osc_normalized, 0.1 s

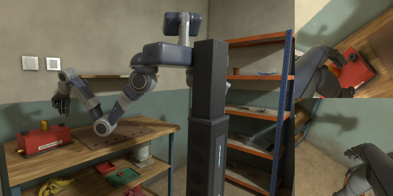R 231 -662 114, 0 0 -100, 100 0 0, 96, tips 15 -12 123, 21 106 124, 4 106 125, -13 107 122, -28 104 102. L 504 419 192, 1 1 -100, -100 -7 -1, 50, tips 15 -14 124, 24 -80 126, 7 -79 125, -10 -40 66, -22 -39 60. Base. Camera -487 698 398, 74 -66 -13, -67 -74 0

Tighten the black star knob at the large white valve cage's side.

[0.000, 0.000, 0.000, 0.000, 0.000, 0.000, -1.00, 0.000, 0.000, 0.000, 0.000, 0.000, 0.000, 0.000, 0.000, 0.000, 0.000, 0.000, 0.000, 0.000, 0.000, 0.000, -0.043, -0.004, 0.011, -0.003, 0.008, 0.111, -0.04, 0.000, 0.000, 0.000, 0.000, 0.000, 0.000, 0.000, 0.000, 0.000, 0.000, 0.000, 0.000, 0.000, 0.000, 0.000, 0.000, 0.000, 0.000]
